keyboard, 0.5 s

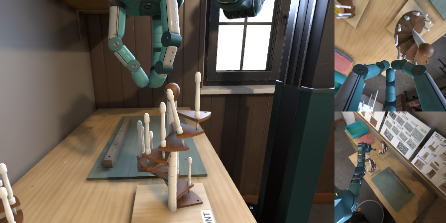R -24 30 276, 2 99 -17, 98 2 22, 5, tips 0 -11 152, 9 5 153, -10 6 153. Base. Camera 337, 0 28 96, 100 1 0

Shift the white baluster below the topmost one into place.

> d15 f23 w4 x1
